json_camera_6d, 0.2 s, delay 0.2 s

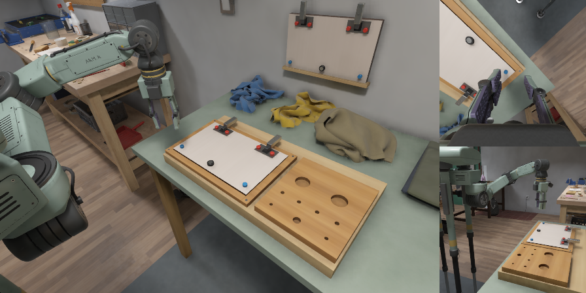R -161 -74 766, 9 78 62, -100 8 5, 45. Base. Camera 571, -10 -78 -62
{"arm": {"position": [-0.161, -0.074, 0.766], "rotation": [0.007, 0.620, -0.784, -0.996, 0.076, 0.051], "gripper": 0.045}, "base": [0.000, 0.000, 0.000]}

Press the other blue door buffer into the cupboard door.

{"arm": {"position": [-0.167, -0.076, 0.758], "rotation": [0.007, 0.617, -0.787, -0.996, 0.075, 0.049], "gripper": 0.045}, "base": [0.000, 0.000, 0.000]}
